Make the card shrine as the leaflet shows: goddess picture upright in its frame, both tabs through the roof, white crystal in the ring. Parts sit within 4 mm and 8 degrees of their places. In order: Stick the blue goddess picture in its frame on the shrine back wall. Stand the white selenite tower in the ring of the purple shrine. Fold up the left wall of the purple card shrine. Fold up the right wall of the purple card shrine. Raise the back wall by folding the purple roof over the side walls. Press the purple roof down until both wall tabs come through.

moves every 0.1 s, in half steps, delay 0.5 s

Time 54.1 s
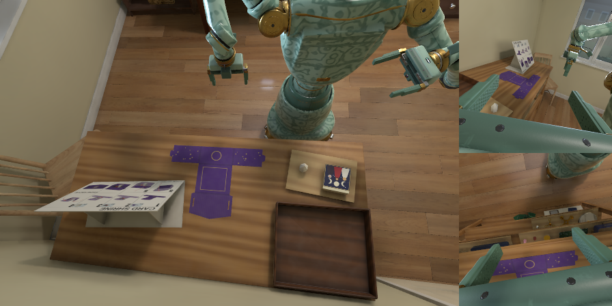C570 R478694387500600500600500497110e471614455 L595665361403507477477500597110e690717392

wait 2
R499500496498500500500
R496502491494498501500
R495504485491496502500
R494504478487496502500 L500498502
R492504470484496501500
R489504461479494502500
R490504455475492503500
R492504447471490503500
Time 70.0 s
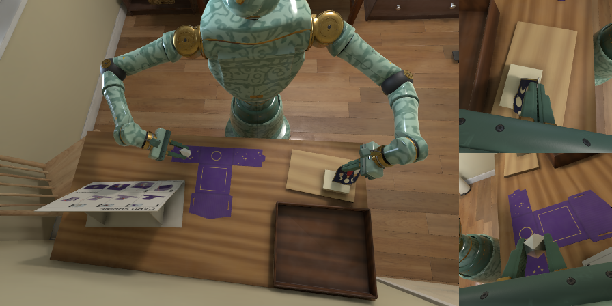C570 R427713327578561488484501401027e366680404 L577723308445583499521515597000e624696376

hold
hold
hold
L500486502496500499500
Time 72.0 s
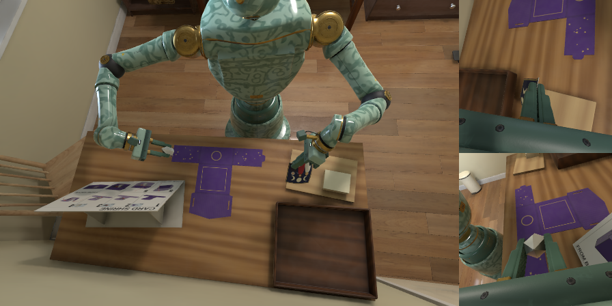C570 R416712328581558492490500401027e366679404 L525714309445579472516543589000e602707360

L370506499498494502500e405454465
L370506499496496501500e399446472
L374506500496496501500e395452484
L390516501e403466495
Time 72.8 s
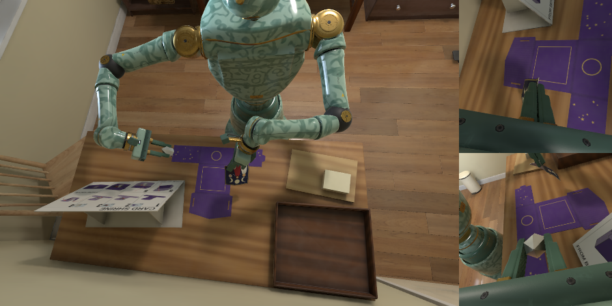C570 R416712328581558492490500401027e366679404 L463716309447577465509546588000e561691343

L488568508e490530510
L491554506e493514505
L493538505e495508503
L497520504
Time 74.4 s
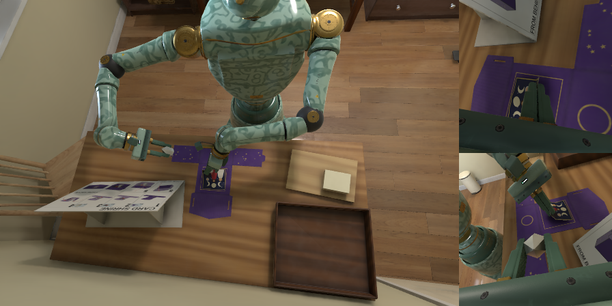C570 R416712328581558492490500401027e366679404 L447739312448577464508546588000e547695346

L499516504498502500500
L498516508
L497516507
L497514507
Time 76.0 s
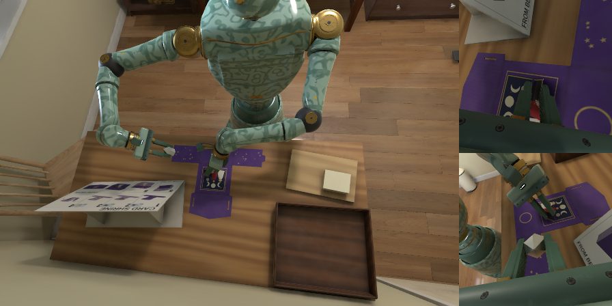C570 R418718329572568486479503402027e365677408 L447745313447577464509547588013e546699347

R509552514509522526500
R505542507505512515500
R501530504501506506500
R499520504500502502500 L502498502
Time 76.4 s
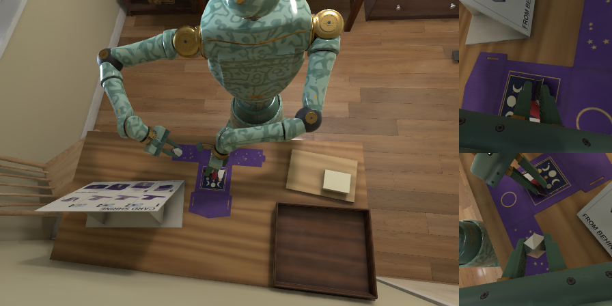C570 R421733334543588480453503412027e365678408 L447744314447577464509547588013e546699347

R500508502 L502498511
L502498519
L503498525e505490497
L501496527e503480494
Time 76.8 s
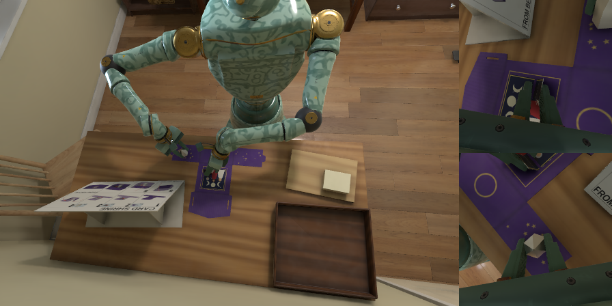C570 R422742335528594481443500418027e366681405 L447744314447577464509547588013e546699347

L495490515e495480495
L489484502
L489486484
L489492471
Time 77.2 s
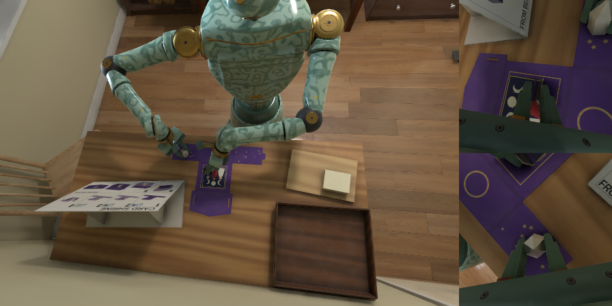C570 R422744335528594480443500418027e366682405 L447744317447577464508547588013e547698346

L495504475
L499514484
L500516492
L498510498
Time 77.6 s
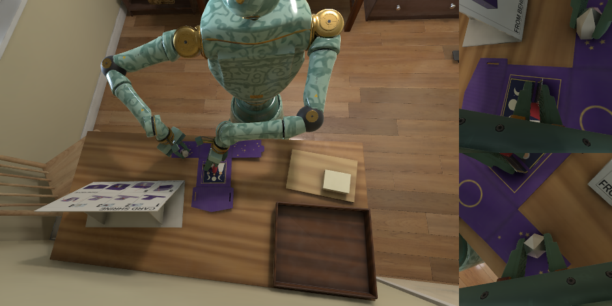C570 R422744335528594480443500418027e366682405 L445742317448577464509546588013e546694346

L500500502
L500484502
L500468502
L501462506
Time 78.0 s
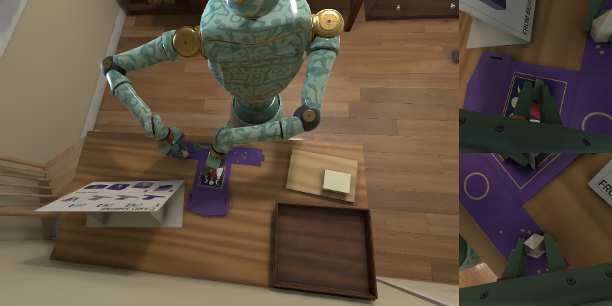C570 R422744335528594480443500418027e366682405 L444743313447577464509547588013e544695346

L501476504500500500497
L502490500
hold
hold
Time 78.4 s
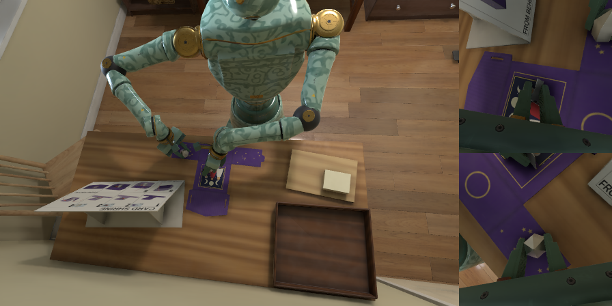C570 R422744335528594480443500418027e366682405 L444742313447577464509547588013e544693346

hold
hold
R500490500 L500480502498500500540
R502482500 L504460503500500500540
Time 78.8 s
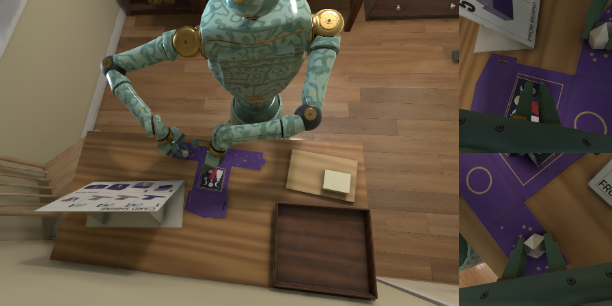C570 R422744335528594480443500418027e366682405 L444737314447577464509546588010e545692345

R510470500 L527452507506500499540
R523464498500502500500 L557456511515502499540
R547472497500504500500 L595474516523504496540
R570484495500506500500 L622494522529506496522
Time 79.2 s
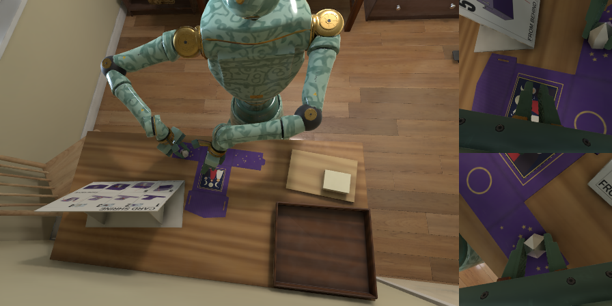C570 R422743335528594480443500418027e366681405 L444736314447577464509547588013e545691345

R587492494500506500500 L635502526533506496500
R593498496500506500500e531536426 L637502529535506497500e622512513
R593500496500506500500 L637502529535508497500
R587502494500506500500 L633502528533508496500
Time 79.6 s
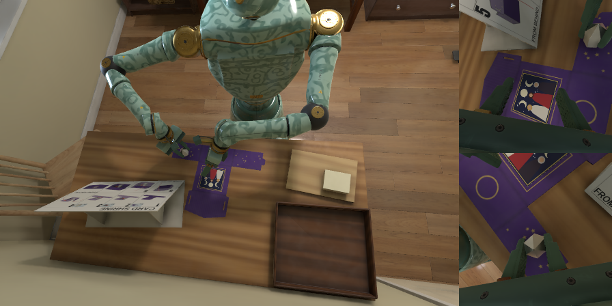C570 R427737335528594480442500419027e366682402 L456728316448581472510538592092e556685342

R570508497500506500500 L610498523527506497500
R547516499 L580498518521504498500
R524518501 L543500510513502498500
R508514502
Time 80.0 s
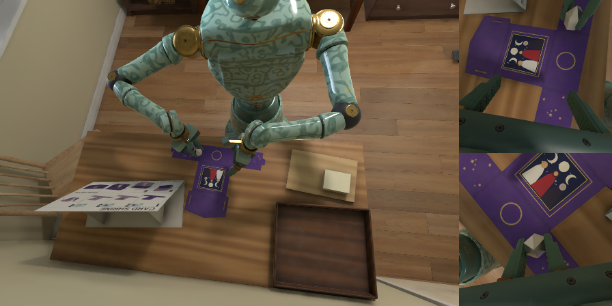C570 R446737334527594479438500422027e373690387 L485728322449586495515515598104e582687344

R500508502
hold
hold
R500498500
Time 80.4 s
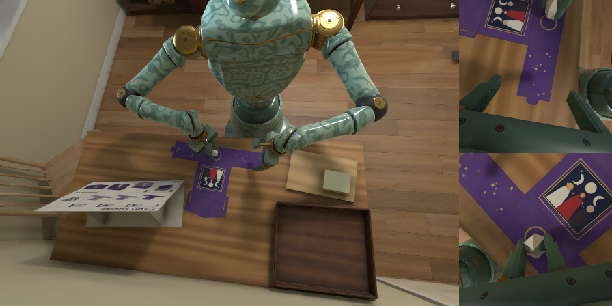C570 R457740333526594478436500424027e379696378 L503728325450586508518501598104e596687349

hold
hold
hold
hold
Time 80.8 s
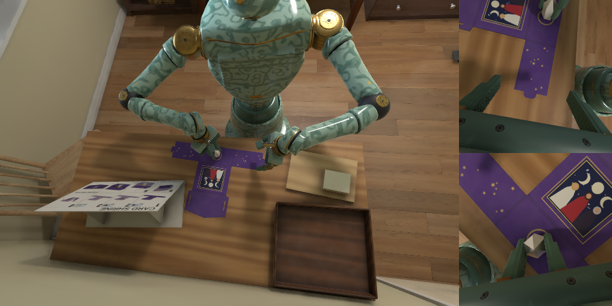C570 R457741333526594478436500423027e379696378 L503728325450586509518500598104e596687349

hold
R498502500
R496508499
R498512500
R498512500
R500510500
R500506500
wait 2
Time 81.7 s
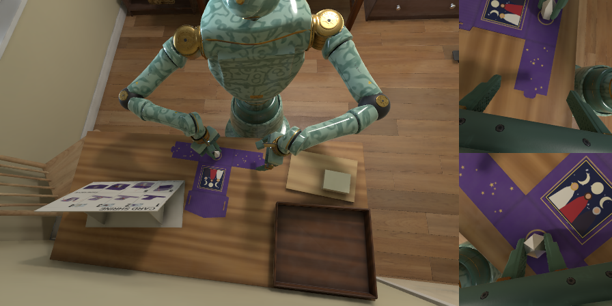C570 R456743333526594478436500423027e379697379 L503728325450586509518500598104e596687349

R500502502500502500540
R500502502500502500540
R500500500500500500540
R500498500500500500537
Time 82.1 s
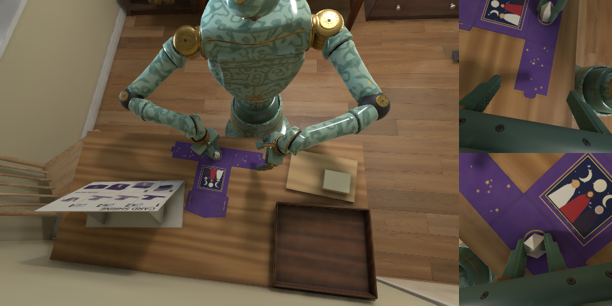C570 R456744332526594478436500423027e379697379 L503728325450586509518500598104e596686349

hold
hold
R500492500
R500480500
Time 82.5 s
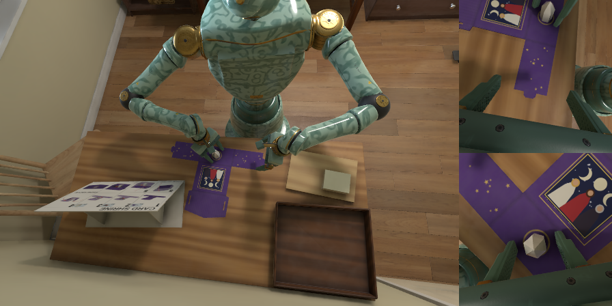C570 R456745332526594478435500424067e379697379 L503728325450586509518500598104e596687349

R498460502500498500500
R491440504500496500500
R464440507499488496500
R426458514496478491500
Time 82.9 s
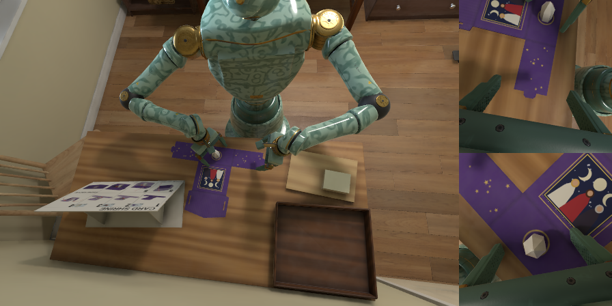C570 R456745332526594478435500424104e379697379 L503728325450586509518500598104e596687349

R394474520496468489500
R379482525496462489500
R375486525494462489500
R373488524494462489500
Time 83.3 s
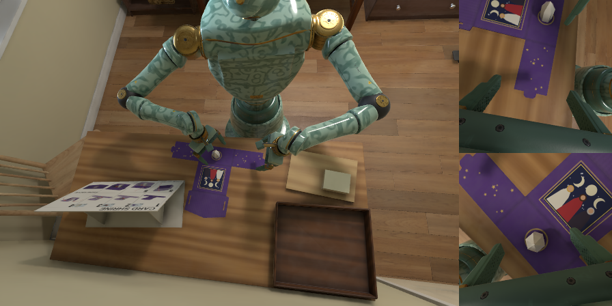C570 R455735333527594478437500422104e376692381 L503728325450586509518500598104e596687349

R388488523496466489500
R413490520496472491500
R446494514497482495500
R476498508
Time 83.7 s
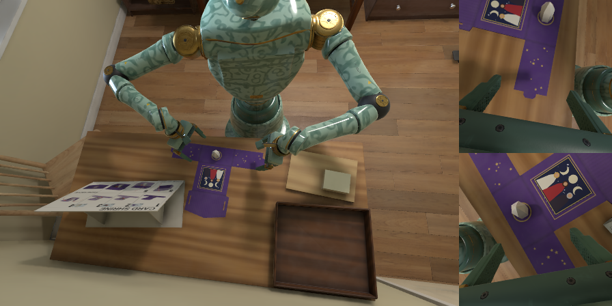C570 R428729338541590484461501408104e365679406 L503728325450586509518500598104e596687349

hold
R502500500
hold
R502506500501500506500 L502504500499500494500
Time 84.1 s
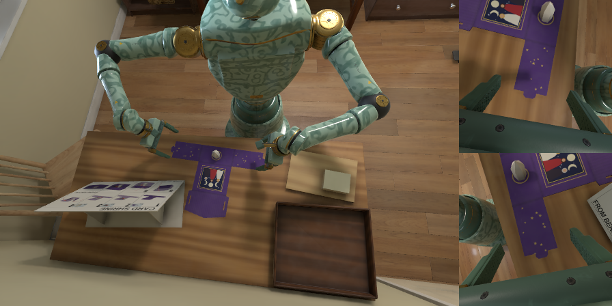C570 R410727342549587489480500402104e364671416 L503728325450586509518500598104e596687349

R500516502503498515500 L502514500497500485500
R500532502507498528500 L504532499493500472500
R499550504508500544500 L506550499492500456500
R497558504508500553500 L506558499490500447500
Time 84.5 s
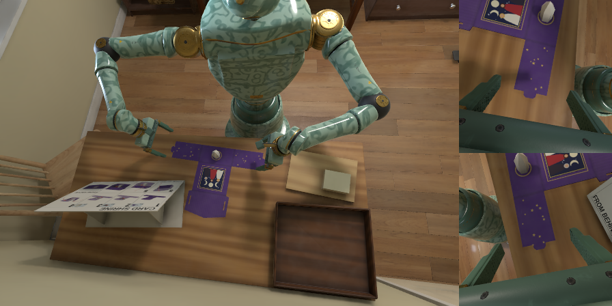C570 R409727342549587490481500402104e364671416 L503728325450586509518500598104e596687349

R496558501509500551500 L506558499490500447500
R498550502507500540500 L506550499492500460500
R500540502503498525500 L504538499494500476500
R502528502502498513500 L502526500496500489500
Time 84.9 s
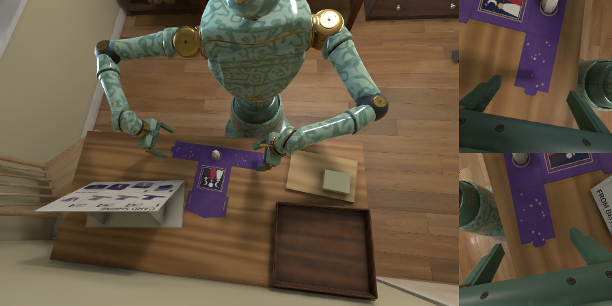C570 R409734343530595495482500402104e364675411 L504735325469595506518500598104e589682346

R502516502501500504500 L500516502
R500508502 L500508500
hold
hold
